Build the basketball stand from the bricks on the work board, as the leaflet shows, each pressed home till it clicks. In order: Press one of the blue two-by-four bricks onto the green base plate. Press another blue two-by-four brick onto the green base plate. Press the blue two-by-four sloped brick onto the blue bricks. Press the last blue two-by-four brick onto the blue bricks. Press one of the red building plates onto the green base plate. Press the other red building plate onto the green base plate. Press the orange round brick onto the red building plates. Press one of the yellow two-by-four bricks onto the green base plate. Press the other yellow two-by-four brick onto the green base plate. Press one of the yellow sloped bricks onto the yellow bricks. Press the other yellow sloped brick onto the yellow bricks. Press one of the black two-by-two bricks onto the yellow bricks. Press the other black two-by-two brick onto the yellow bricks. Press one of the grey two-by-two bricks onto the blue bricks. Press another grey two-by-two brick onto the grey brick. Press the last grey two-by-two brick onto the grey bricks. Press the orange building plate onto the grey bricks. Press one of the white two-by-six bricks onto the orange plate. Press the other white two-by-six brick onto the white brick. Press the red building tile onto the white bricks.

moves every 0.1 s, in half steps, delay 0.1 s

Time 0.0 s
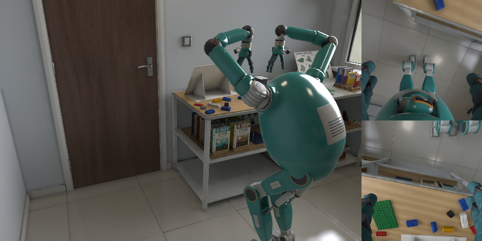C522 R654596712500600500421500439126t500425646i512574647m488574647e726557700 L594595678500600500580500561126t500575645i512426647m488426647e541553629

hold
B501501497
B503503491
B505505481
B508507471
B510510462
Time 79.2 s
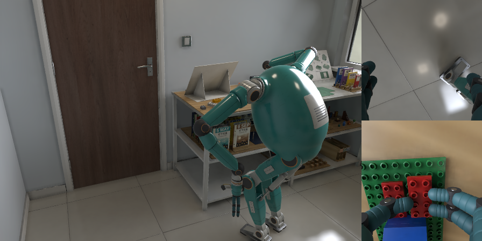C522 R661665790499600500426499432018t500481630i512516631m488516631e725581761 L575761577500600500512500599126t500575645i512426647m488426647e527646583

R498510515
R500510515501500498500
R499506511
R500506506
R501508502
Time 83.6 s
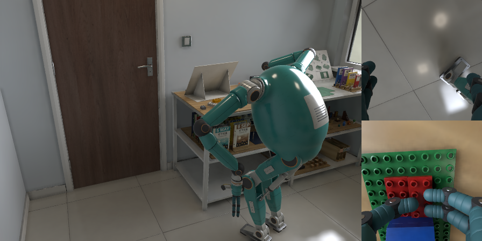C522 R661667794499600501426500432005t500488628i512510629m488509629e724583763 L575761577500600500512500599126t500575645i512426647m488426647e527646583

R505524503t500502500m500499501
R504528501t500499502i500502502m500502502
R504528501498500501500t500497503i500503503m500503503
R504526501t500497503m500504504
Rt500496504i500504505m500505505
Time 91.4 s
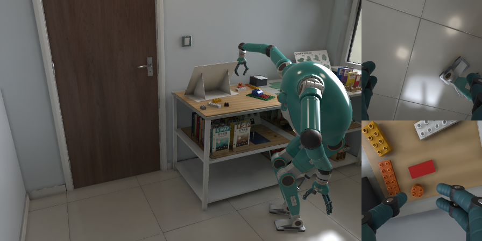C522 R632642878500600500402500482041t500470645i512529647m488528646e675586817 L691761578500600500442500581126t500575645i512426647m488426647e651646551

hold
hold
R504520513502498501500
R506542525504498501500
R508568539507496502500
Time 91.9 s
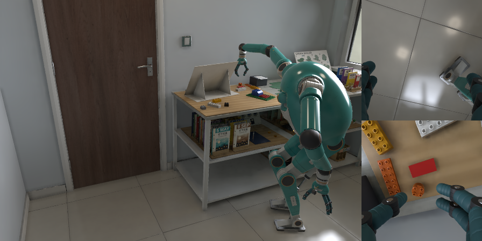C522 R632645879499600501402499481041t500470645i512529647m488528646e675586817 L691761578500600500442500581126t500575645i512426647m488426647e651646551

R509584545509494502500
R507574531507496502500
R504556513
R503536503
R502526499
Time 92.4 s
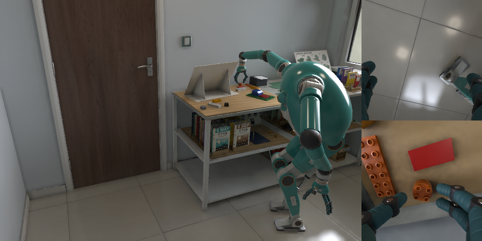C522 R634663887498600506402499479041t500470645i512529647m488528646e670595819 L691761578500600500442500581126t500575645i512426647m488426647e651646551

R500512500
R500504500
hold
hold
R500496500
R498496499
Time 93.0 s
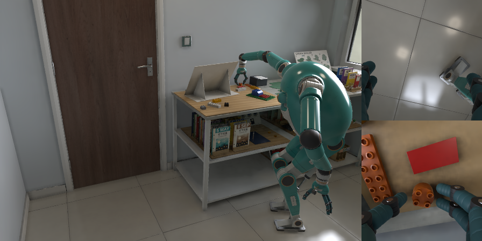C522 R634665887498600506402499479041t500470645i512529647m488528646e670597819 L691761578500600500442500581126t500575645i512426647m488426647e651646551

R498496499
hold
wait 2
Rt500504501i500494500m500496501
hold
Rt500504500i500494500m500495500
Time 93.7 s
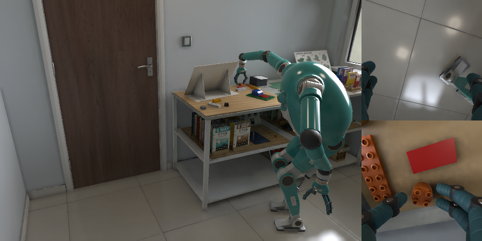C522 R633665887498600506402499479040t500471645i512528647m488528646e671596819 L691761578500600500442500581126t500575645i512426647m488426647e651646551

Rt500506500i500494500m500494500
Rt500506500i500494500m500494500
Rt500505500i500494500m500495500
Rt500500499i500499500m500494500
Rt500511496i500491497m500492497
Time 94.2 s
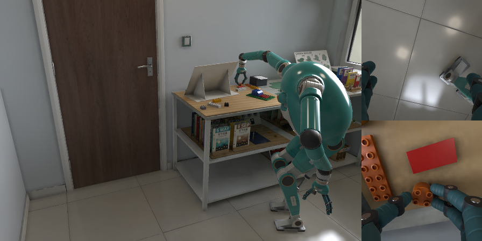C522 R633665887498600506402499479026t500478646i512520647m488521647e671596819 L691761578500600500442500581126t500575645i512426647m488426647e651646551

Rt500523491i500483493m500484494
Rt500527488i500480492m500482492
R500488500t500521491i500484494m500485494
R501472498
R507454488500492500500
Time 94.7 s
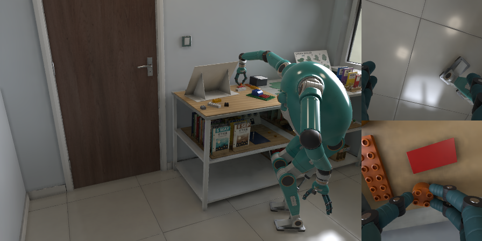C522 R633664887498600506402499479022t500480645i512519647m488519647e671596819 L691761578500600500442500581126t500575645i512426647m488426647e651646551

R515444473499484498500
R523452451499476498500
R531470430499472498500
R538482418498470499500t500521491i500483494m500484494e565414466
R540488402496464499500t500524489i500481492m500482492
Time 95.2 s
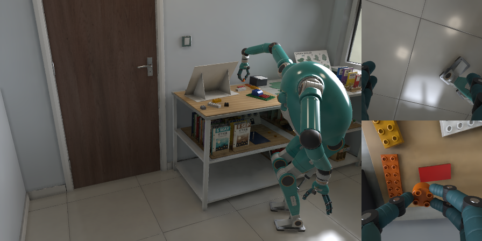C522 R638652876498600507407501463022t500480645i512519647m488519647e682577814 L691761578500600500442500581126t500575645i512426647m488426647e651646551

R537492387495458497500t500527487i500478491m500479491
R533494379497458497500t500528486i500477490m500478491
R522496379497458497500
R507498377495458497500
R490498378495458497500
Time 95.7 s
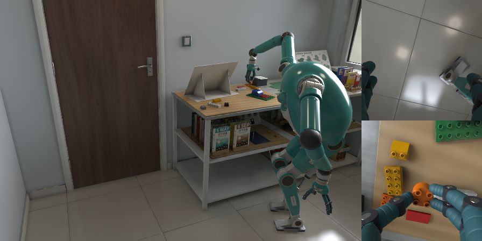C522 R647650846499600505427503432022t500480645i512519647m488519646e699558801 L691761578500600500442500581126t500575645i512426647m488426647e651646551

R472498381495458497500
R459498385495458497500
R444498391498458499500e494516516
R433500397498458499500
R424500402496458499500
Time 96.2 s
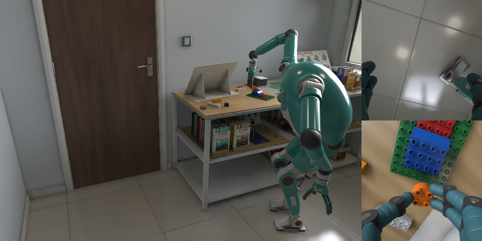C522 R639650814500600503460502409022t500480645i512519647m488519646e702555798 L691761578500600500442500581126t500575645i512426647m488426647e651646551

R422500409496460499500
R429500423496466501500
R440500439498472501500
R455498455498480501500
R473500473498488501500
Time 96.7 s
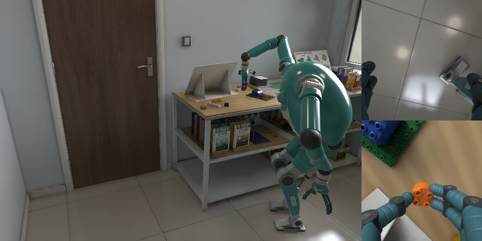C522 R620650791500600501493501400022t500480645i512519647m488519646e687567809 L691761578500600500442500581126t500575645i512426647m488426647e651646551

R488500487498494501500
hold
hold
hold
B501502495
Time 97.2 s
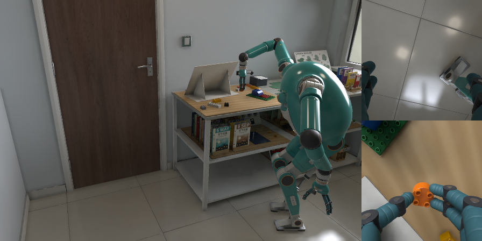C522 R616649787500600500499500400022t500480645i512519647m488519646e683571812 L691761578500600500442500581126t500575645i512426647m488426647e651646551

B501507484
B502513470
B504518457
B505523446
B506527437
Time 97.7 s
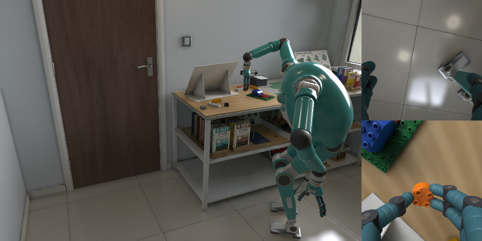C522 R626649789500600500489500401022t500480645i512519647m488519646e693571808 L678761573500600500451500587126t500575645i512426647m488426647e639646551

B507529430
B507530427
B507530428
B507529430
B507526436
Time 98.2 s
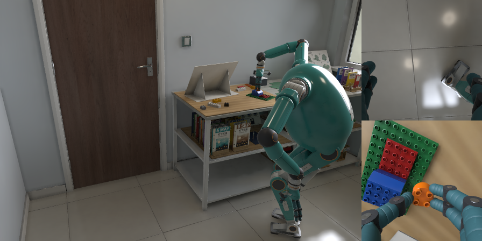C522 R652649789500600500463500407022t500480645i512519647m488519646e721571789 L645761567500600500475500597126t500575645i512426647m488426647e602646555

B506523444
B504518455
B502513467
B501508481
hold
